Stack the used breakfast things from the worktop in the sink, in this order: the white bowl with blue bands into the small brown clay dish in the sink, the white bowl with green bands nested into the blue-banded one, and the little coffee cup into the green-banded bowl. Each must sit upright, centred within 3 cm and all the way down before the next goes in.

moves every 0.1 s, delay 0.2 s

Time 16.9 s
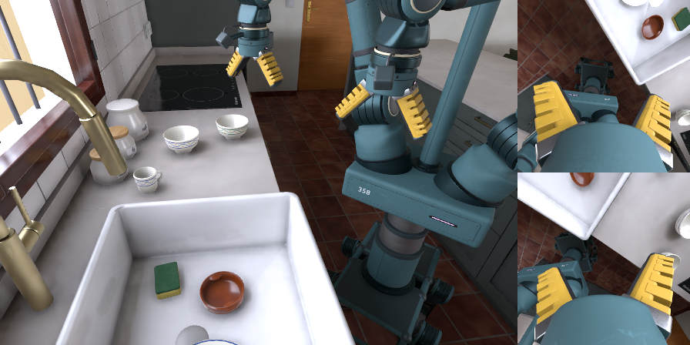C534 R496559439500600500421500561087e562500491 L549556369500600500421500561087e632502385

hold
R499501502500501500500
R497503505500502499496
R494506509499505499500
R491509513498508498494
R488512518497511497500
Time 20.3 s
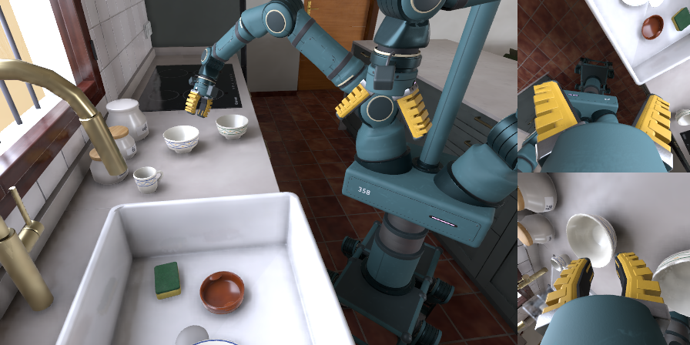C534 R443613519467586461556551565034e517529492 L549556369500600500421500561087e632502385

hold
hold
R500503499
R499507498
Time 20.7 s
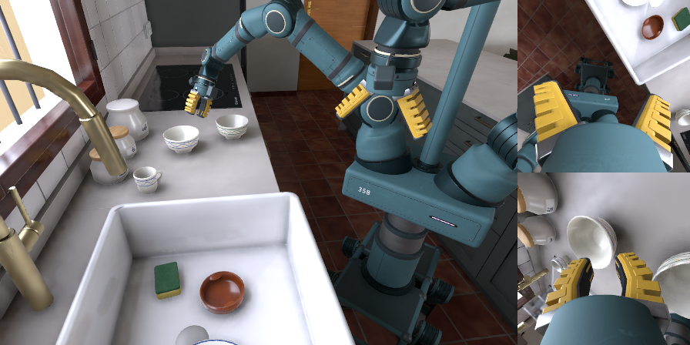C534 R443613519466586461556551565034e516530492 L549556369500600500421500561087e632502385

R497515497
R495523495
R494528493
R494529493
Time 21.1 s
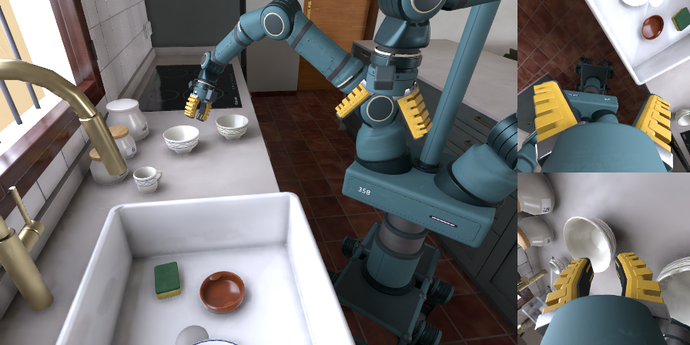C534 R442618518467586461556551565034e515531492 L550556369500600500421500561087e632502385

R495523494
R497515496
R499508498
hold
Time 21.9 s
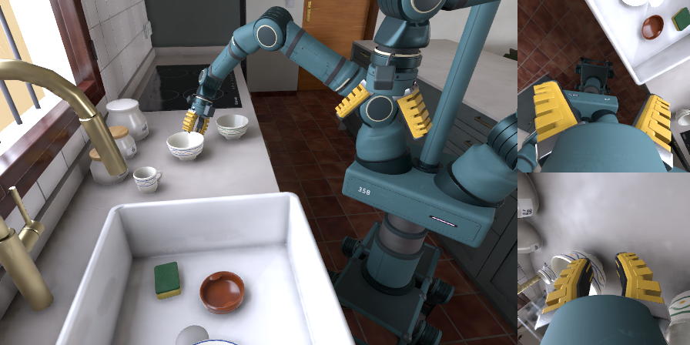C534 R440630515466586461556552565034e510539492 L549556369500600500421500561087e632502385

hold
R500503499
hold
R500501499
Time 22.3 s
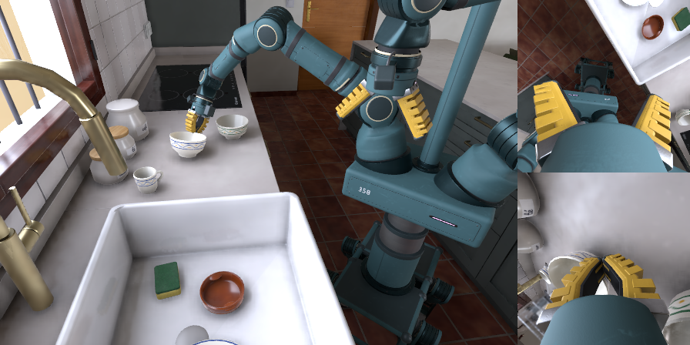C534 R440630515466585461556552565000e510538492 L550556369500600500421500561087e632502385

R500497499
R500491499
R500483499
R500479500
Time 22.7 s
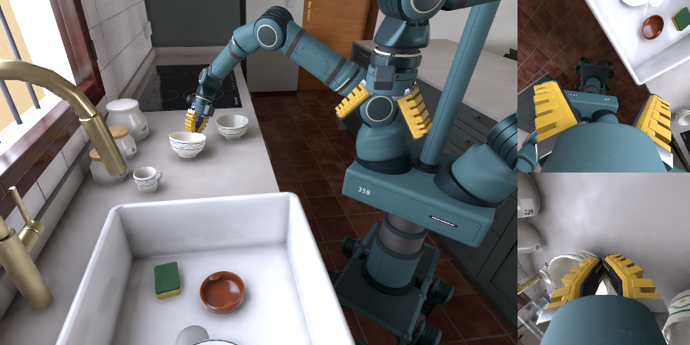C534 R440629515466586461556552565000e510538492 L549556369500600500421500561087e632502385

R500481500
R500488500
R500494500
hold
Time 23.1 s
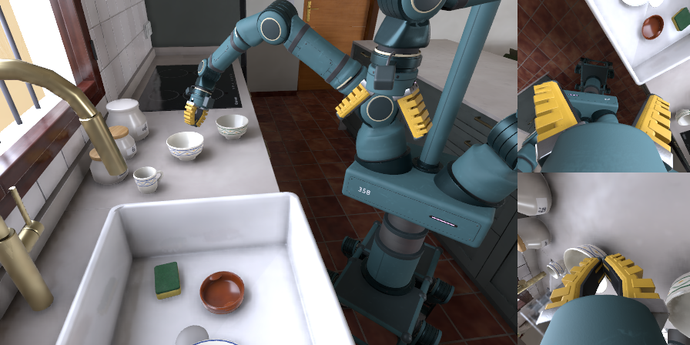C534 R440621515466586461556552565000e513534491 L549556369500600500421500561087e632502385

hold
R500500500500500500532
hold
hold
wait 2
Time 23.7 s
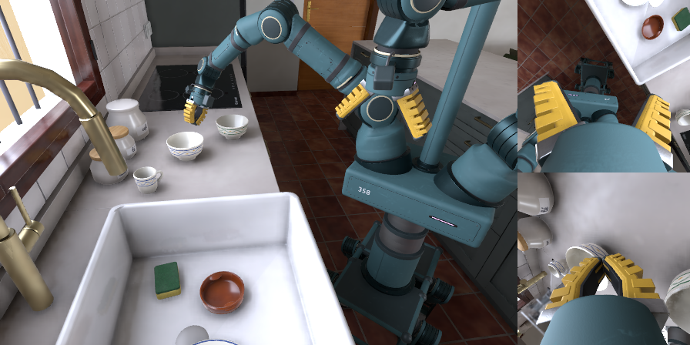C534 R440620515466586461556552565000e513533491 L549556369500600500421500561087e632502385

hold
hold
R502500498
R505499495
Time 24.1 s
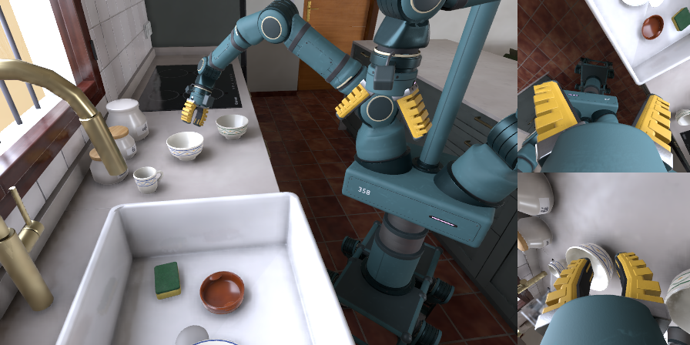C534 R440620515466586461556552565034e513533491 L549556369500600500421500561087e632502385

R510498489500501500500
R515497482
R516500479500501500500
R514508479500501499500
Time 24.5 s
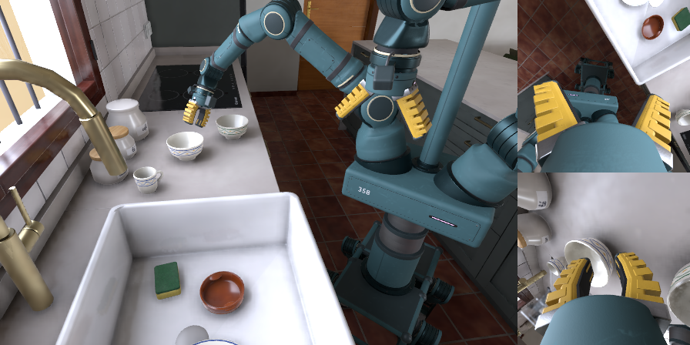C534 R443620511466586461556552565034e515531490 L549556369500600500421500561087e632502385

R507517483500501499500
R499523489e490510494
R495522494
R496516496
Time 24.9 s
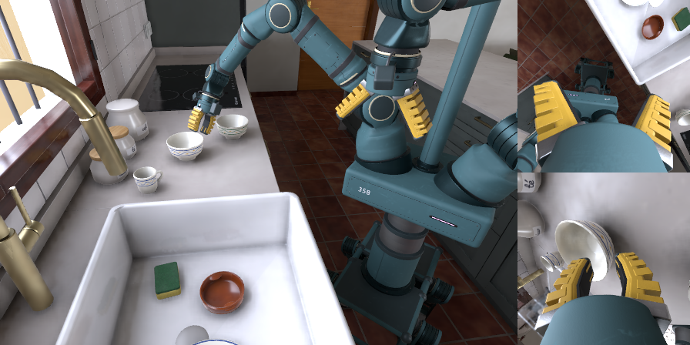C534 R447624503466586462557551564034e518526488 L549556369500600500421500561087e632502385

R498508498
hold
hold
R500500500500500500466
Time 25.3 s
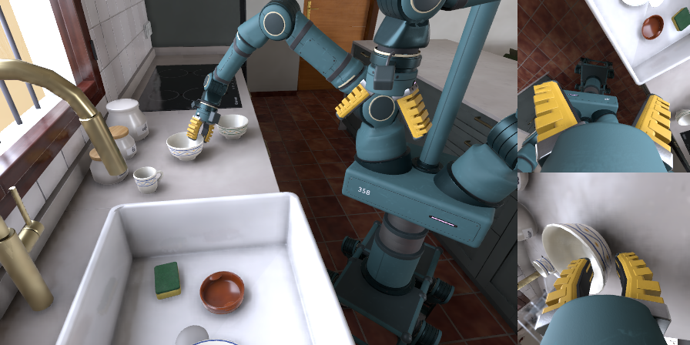C534 R446630502466586462557551564034e514531486 L549556369500600500421500561087e632502385

hold
hold
hold
hold
hold
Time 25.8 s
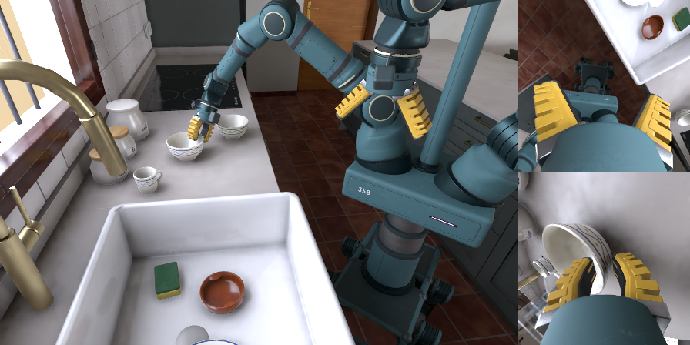C534 R446630502466586462557551564016e514531486 L549556369500600500421500561087e632502385

R500499500
R500496500
R500490500
R500482500
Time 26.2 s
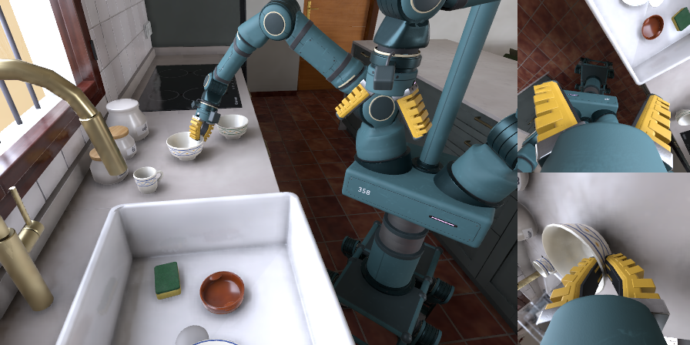C534 R446630502466586462557551564003e514530486 L549556369500600500421500561087e632502385

R500477500
R500480500
R500487500
R500494500
